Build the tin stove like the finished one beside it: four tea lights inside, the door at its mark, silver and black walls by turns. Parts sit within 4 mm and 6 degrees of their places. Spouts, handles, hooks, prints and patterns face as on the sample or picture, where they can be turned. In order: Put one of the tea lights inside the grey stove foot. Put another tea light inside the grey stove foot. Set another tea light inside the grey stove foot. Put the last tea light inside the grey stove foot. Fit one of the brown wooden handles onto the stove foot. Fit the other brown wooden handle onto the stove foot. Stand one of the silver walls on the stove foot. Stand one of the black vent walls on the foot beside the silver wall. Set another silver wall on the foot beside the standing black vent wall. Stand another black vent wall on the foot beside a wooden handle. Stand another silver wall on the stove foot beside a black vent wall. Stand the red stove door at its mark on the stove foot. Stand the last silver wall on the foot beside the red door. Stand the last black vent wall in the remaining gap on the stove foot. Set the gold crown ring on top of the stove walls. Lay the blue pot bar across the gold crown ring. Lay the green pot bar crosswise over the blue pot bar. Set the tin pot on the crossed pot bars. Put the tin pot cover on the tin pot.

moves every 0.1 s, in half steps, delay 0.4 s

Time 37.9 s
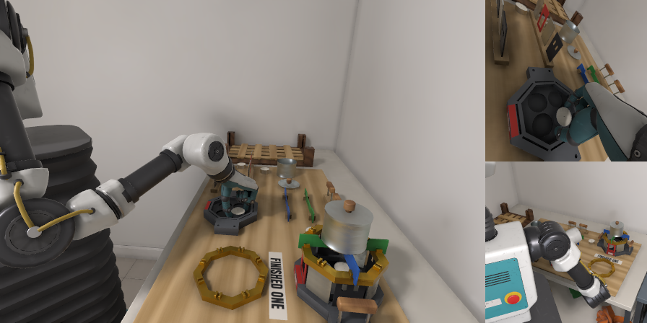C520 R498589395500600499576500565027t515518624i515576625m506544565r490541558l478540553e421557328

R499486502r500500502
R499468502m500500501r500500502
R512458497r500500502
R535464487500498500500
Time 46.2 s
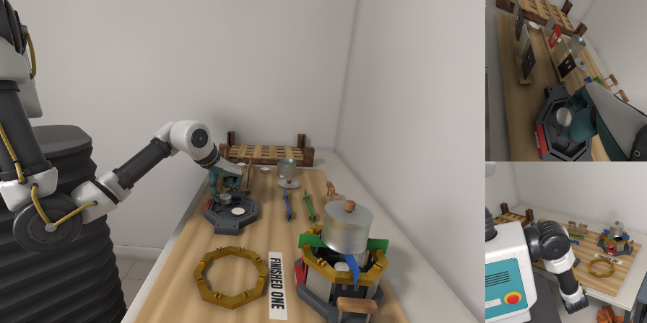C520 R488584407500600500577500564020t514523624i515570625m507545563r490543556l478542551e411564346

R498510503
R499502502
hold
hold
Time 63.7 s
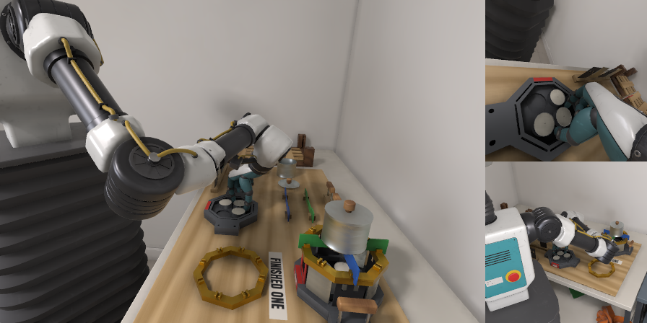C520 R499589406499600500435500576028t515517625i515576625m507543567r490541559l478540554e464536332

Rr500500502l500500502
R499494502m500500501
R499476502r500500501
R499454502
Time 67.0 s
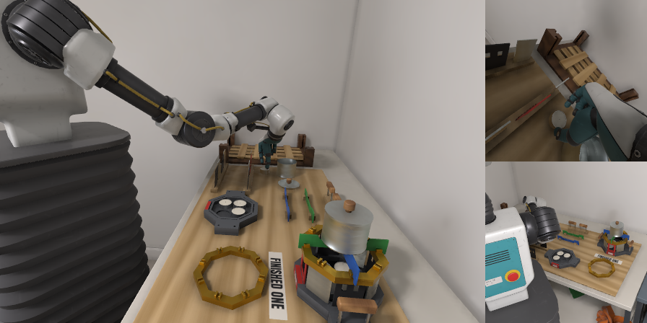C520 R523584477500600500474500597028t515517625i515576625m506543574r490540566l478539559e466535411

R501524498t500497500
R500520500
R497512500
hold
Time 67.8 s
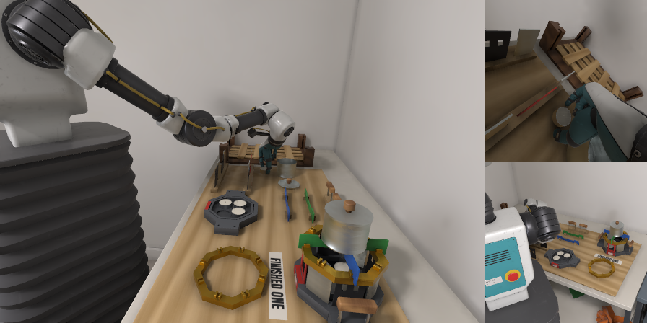C520 R524590477500600500474500597033t515514625i515580625m506543574r490540566l478539559e466535411

R497496498
hold
hold
R496496499
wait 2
Rt500506500i500495500
hold
Ri500495500
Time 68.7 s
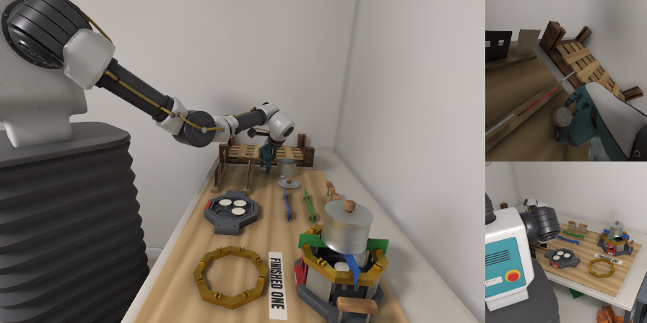C520 R523590477500600500474500597033t515514625i515580625m506543574r490540566l478539559e466535411

Rt500504500i500495500
Rt500504500i500495500
Rt500504500i500495500
Rt500505500i500495500
Rt500503499i500497499
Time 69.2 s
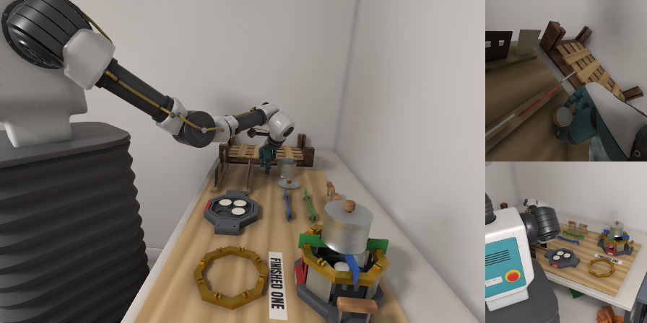C520 R523590477500600500474500597025t515519625i515575625m506543574r490540566l478539559e466535411

Rt500507498i501493498m500500498r500500498l501500498
Rt501510498i502490498m500500497r500500497
Rt501510498m500500497l501500497
Rt501510498i501490498m500500497r500500497
Rt501511498m500500497r500500497l500500498
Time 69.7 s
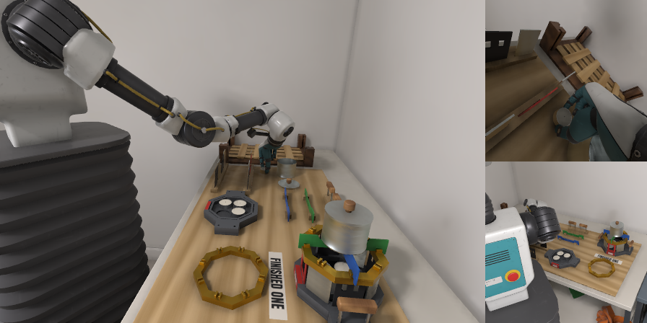C520 R523590477500600500474500597020t515522625i515571625m506543574r490540566l478539559e466535411

Ri501489498m500500497r500500497l500500498
Rm500500497r500500497l500501498
Rm500500497l500501498
Rm500500497r500501498l500501498
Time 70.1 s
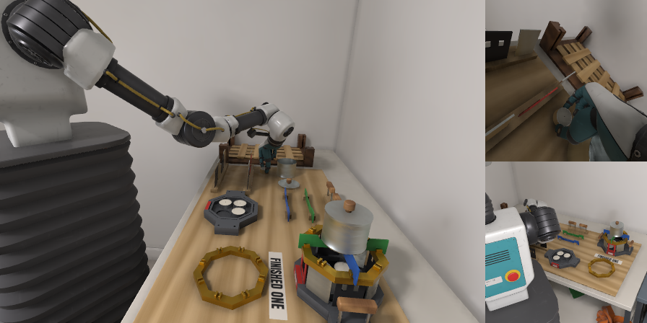C520 R523590477500600500474500597019t515523624i515570625m507543570r490540562l479539556e466535411

hold
Rm500501498r499501498l500501498
hold
R497488500
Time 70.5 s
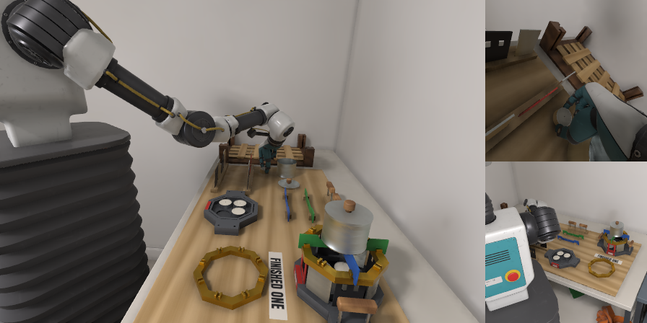C520 R523590477500600500474500597019t515523624i516570625m507544565r491540558l479540553e466535411

R497476500m500501499r500502499l500501499
R497460500
R497450498
R497438498
R496428499
R497426500
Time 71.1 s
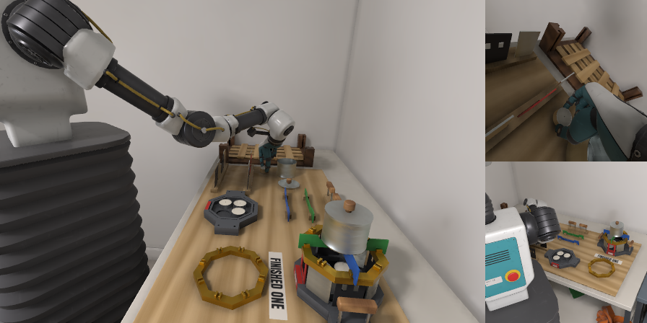C520 R523588477500600500474500597020t515523624i516570625m507545564r490541556l478542551e466535411

R497436500
R497458500
R497478500
hold
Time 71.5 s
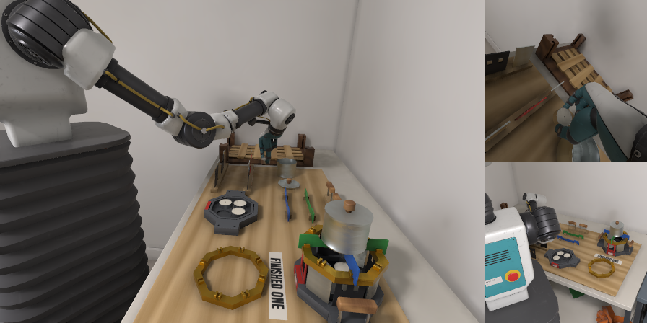C520 R523577476500600500474500597020t515523624i516570625m507545563r490543556l478542551e466535410

hold
hold
B500500495
B499500481
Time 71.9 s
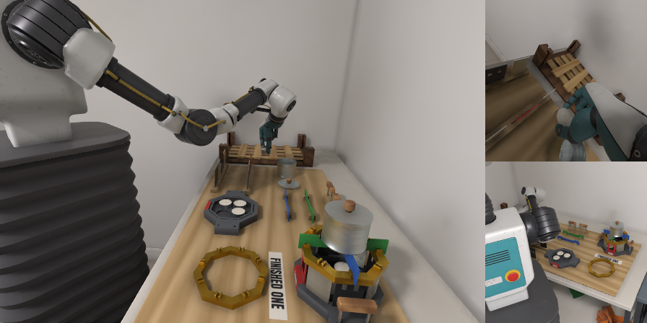C520 R523569477500600500474500597020t515523624i516570625m507545563r490543556l478542551e467534411

B498500463
B497499450
B497499449
B497499459
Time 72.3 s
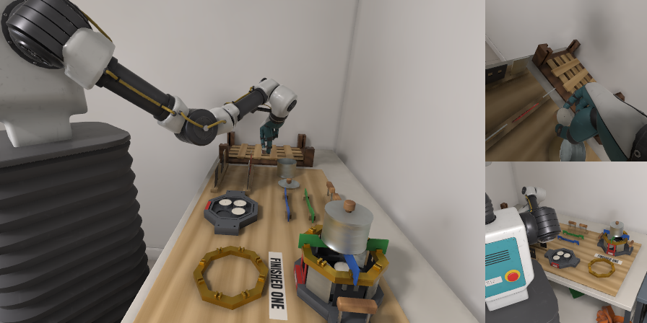C520 R524569475500600500475500597020t515523624i516570625m507545563r490543556l478542551e468534410

R496498502t502511498 B499500477
hold
hold
hold
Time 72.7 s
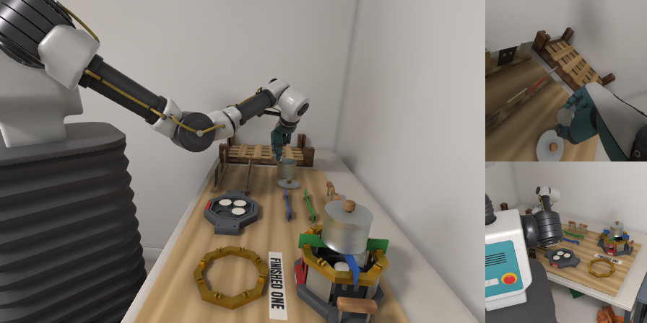C520 R532569454500600500489500599020t515523624i516570625m507545563r490543556l478542551e468534398

hold
hold
hold
hold
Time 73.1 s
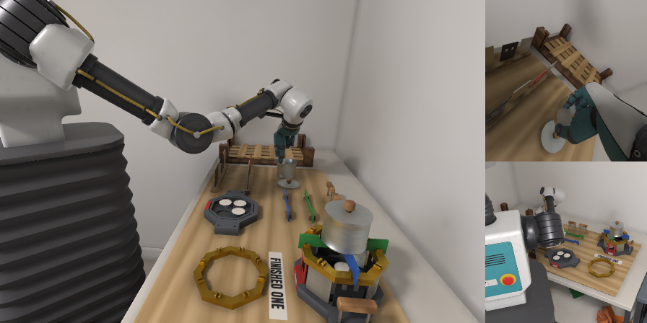C520 R533569451500600500491500600020t516523624i516570625m507545563r490543556l478542551e467534395

hold
hold
hold
R484496485500494500500
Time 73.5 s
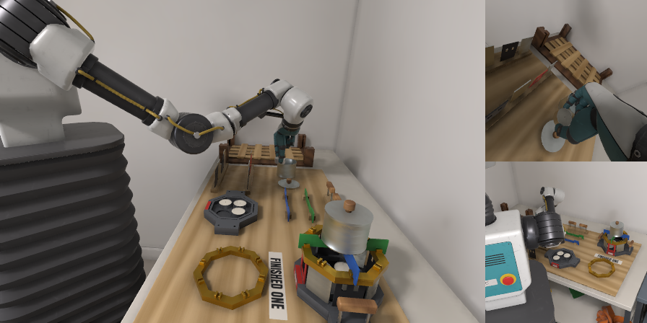C520 R533569450500600500491500600020t516523624i516570625m507545563r490543556l478542551e467534395

R468498466500490500500
R451500442500482500500
R439500428500478500500
R430500417500474500500
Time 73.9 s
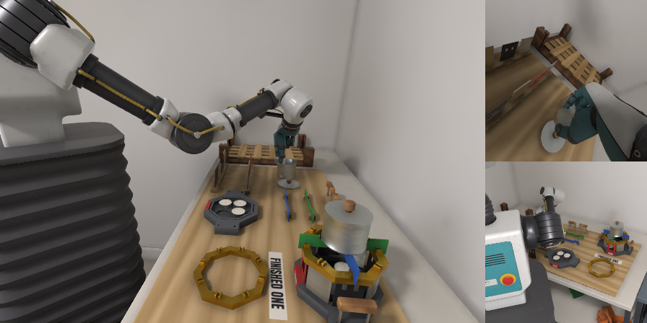C520 R533569450500600500491500600020t516523624i516570625m507545563r490543556l478542551e467534395

R425502413500472500500
R425502413499472502500
R425502413499472502500
R425500413499472502500
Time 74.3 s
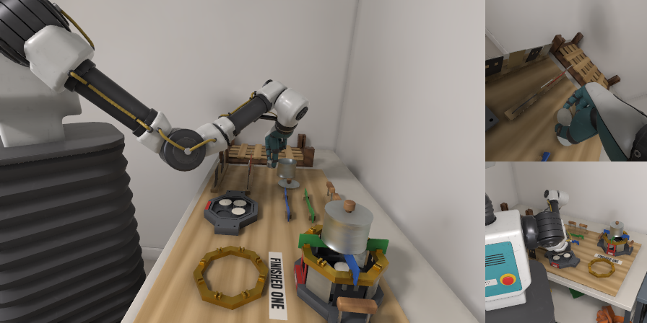C520 R524569439501600500479500598020t516523624i516570625m507545563r490543556l478542551e464542386

R424500412499470502500
R425500413500470503500
R427502414500472503500
R429502418500472503500
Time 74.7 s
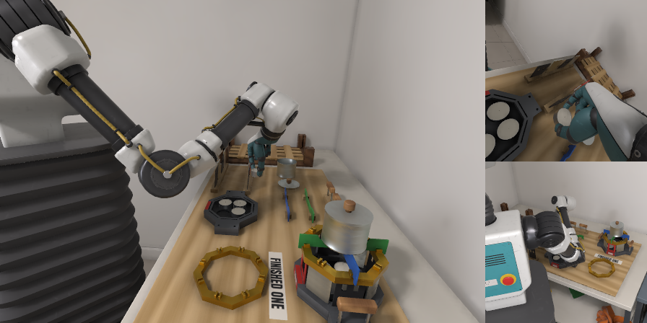C520 R510570422501600500461500592020t516523624i516570625m507545563r490543556l478542551e459549367

R434508425499472502500
R453532446500480500500
R471556468
R488560489
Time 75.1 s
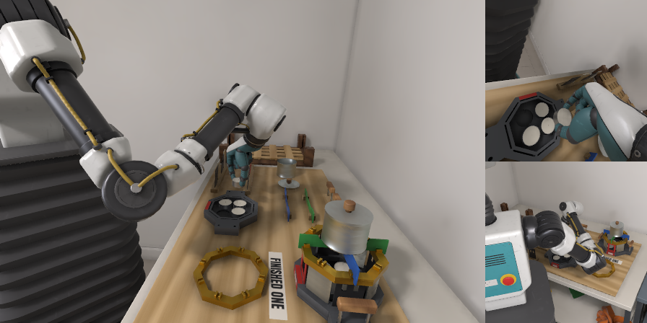C520 R496571405501600500444500583020t516523624i516570625m507545563r490543556l478542551e455548342

R497548498
R499526502
R499510502499500502500
hold
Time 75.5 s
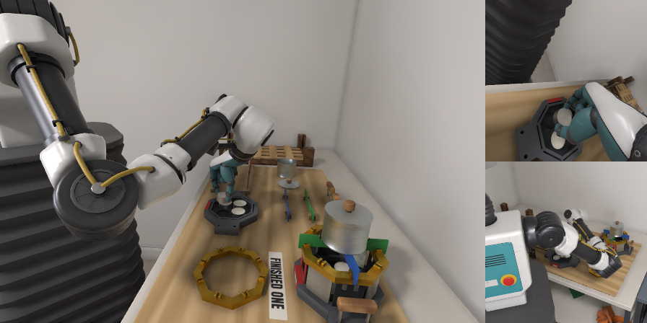C520 R487580395501600500435500576020t516523624i516570625m507545563r490543556l478542551e449544325

hold
Rt500511498
hold
R500498503
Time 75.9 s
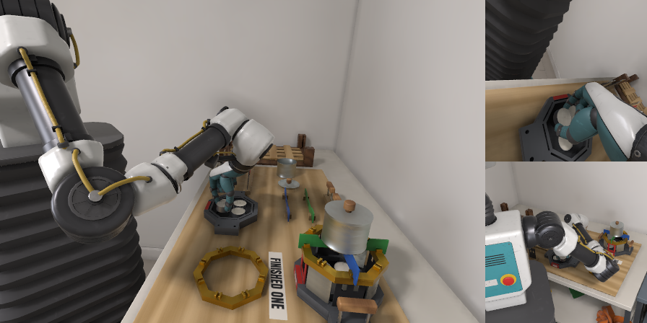C520 R487584395500600500435500576020t516523624i516570625m507545563r490543556l478542551e447546327

hold
R500498503
hold
hold
R497508500504500498500
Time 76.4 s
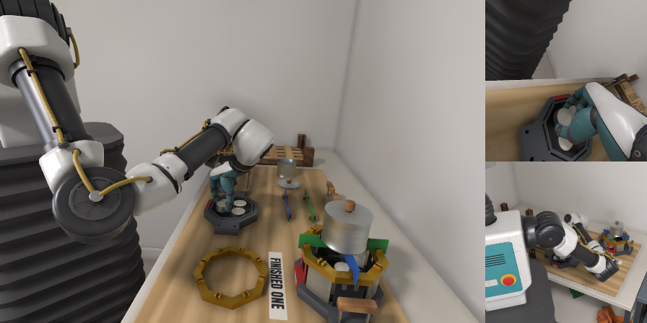C520 R487584395500600500435500576019t516523624i516570625m507545563r490543556l478542551e447546327

R496518499506502495500
R495524496
R496520499
hold
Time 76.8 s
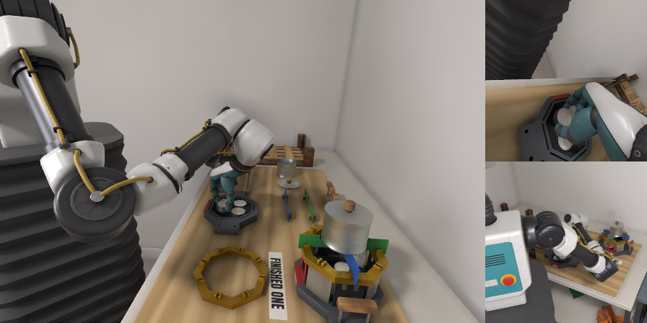C520 R488584396500600500435500576019t516523624i516570625m507545563r490543556l478542551e447546328

R499504502
hold
R499498502
hold
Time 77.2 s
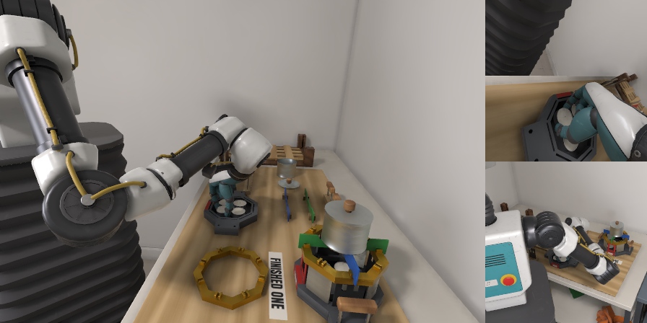C520 R487588395502600503436499577019t516523624i516570625m507545563r490543556l478542551e445546326

Rt500505499i500494499
Rt501500500i500499500
Rt500498500i500502500
Rt500496500i500504500
Rt499495500i500505500m500499503r500499502l500499501
Ri500504500m500498506r500497503l501497503
Rm500498507r500498506l501498506
Rm500500506r500499504l500500504
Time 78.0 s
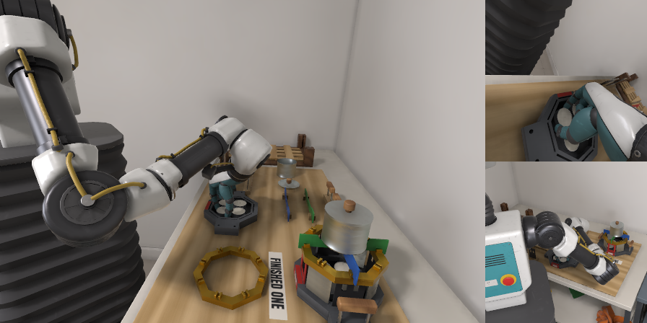C520 R487589395502600503436499577022t516521624i515572626m507545563r490543556l478542551e445547326

Rm500500505r500500503l500500503
Rr500500502l500500502
Rr500500502
Rm500500501r500500502l500500502
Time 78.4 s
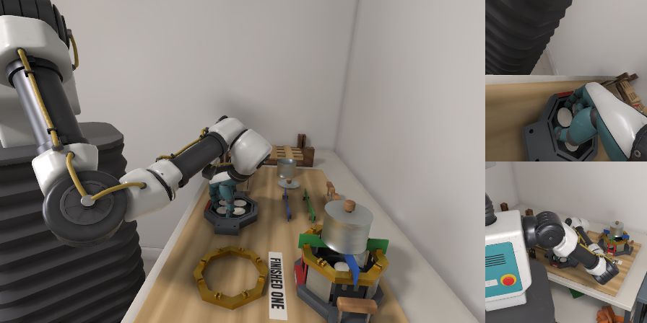C520 R487589395502600503436499577028t515517625i515576626m507543569r490540559l479540554e445547326

R499490502r500500502
R499480502r500500502
R499472502
R499468502r500500501l501499501
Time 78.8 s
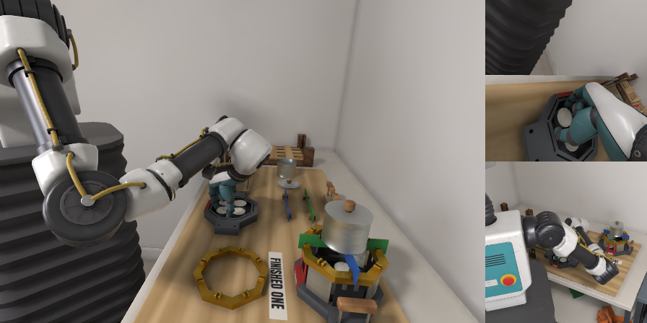C520 R487589395502600503436499577028t515517625i515576626m507543574r490540564l478540558e445547326

R499474502
hold
hold
hold
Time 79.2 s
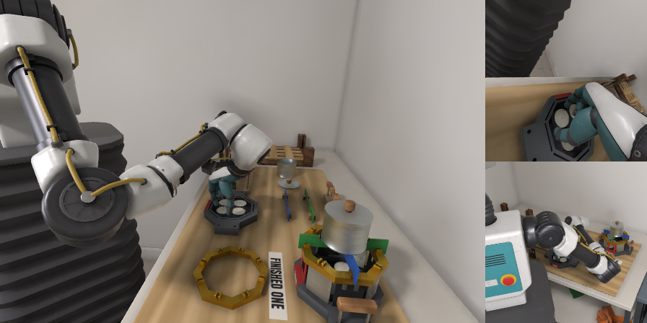C520 R487585395502600503436499577028t515517625i515577626m507543574r490540566l478540559e446545325

hold
Rt500497500i500504500m499500504
Rt500488501i503513501m499502521
Rt500479500i504520501m498523542
Rt500477499i506523499m500555544
Rt500482498i506515498m501553528
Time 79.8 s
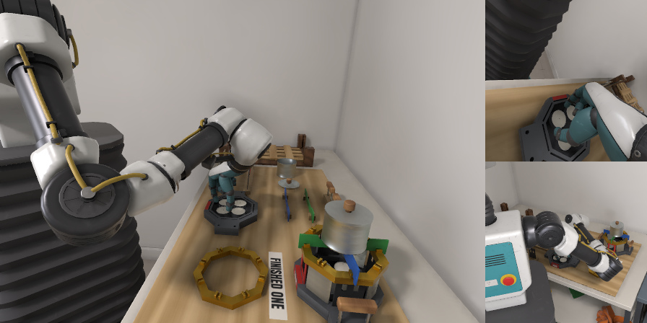C520 R487583395502600503436499577028t515517625i515577626m506543574r490540566l479539560e447543324

Ri504508498m502536508
Ri502503499m501517500
hold
hold
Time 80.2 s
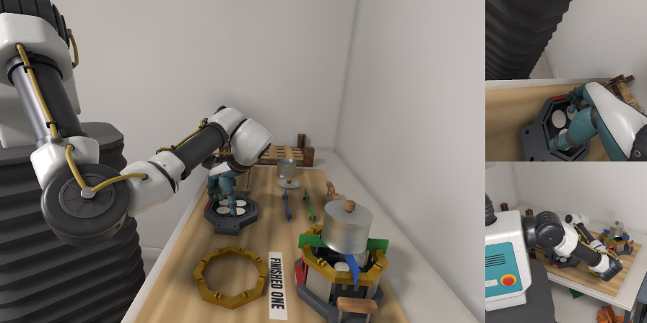C520 R487583395502600503436499577082t515494625i520601626m505579624r490540566l479539560e447543324

hold
hold
R506482505500502500500t500517502i500488501m500488500
R515470507502508501500
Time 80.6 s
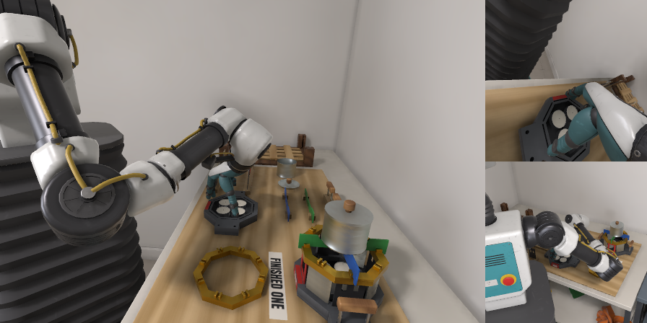C520 R487583395502600503436499577096t515488623i523604625m506606626r490540566l479539560e447543324

R526472509503518500500t500515501i500489500m500489500
R531484509500530500500t500510499i501492499m500489499
R537494511500538500500t500511500i500491500m500489500
R543494513500540500500t500513500i500490500m500488500
R549494515501542498500t500512500i500489500m500488500
R551492516501542498500t500509500i500489500m500488500
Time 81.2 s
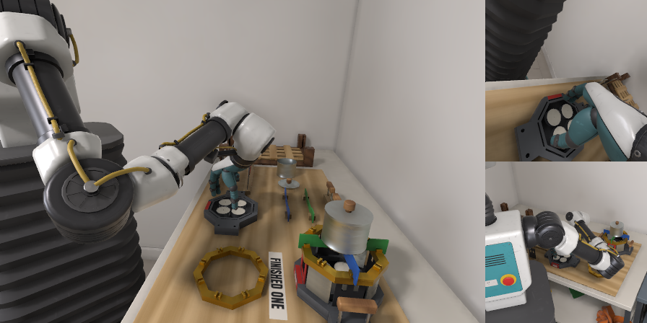C520 R490579396502600503440498580074t515504625i523592626m506594626r490540566l479539560e450541322

R550492513503542500500t500499500i500499500m500499500
R549492515502542501500t500505499i500497499m500497499r500500499l500500499
R550492513500542500500t500500499m500498500r500501500l500501500
R549494515500542500500t500505499i500494499m500495499r500500499l500500499
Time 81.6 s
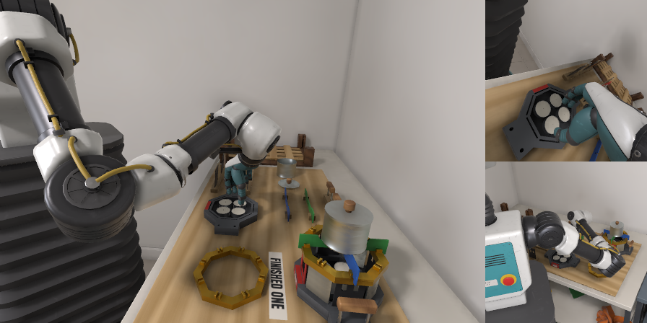C520 R500578398503600503467498594043t515520625i524578626m506577625r490540566l479539560e451540323

R549494515501542498500t500500501i500497500m500497500r500500501l500500501
R548494514501542498500t500502500i500500501m500499500r499500500l501500500
R548492514501542498500t500499501i500499501m500499501r500500501
R548492514500542500500t500503499i500499500m500498500r500500499
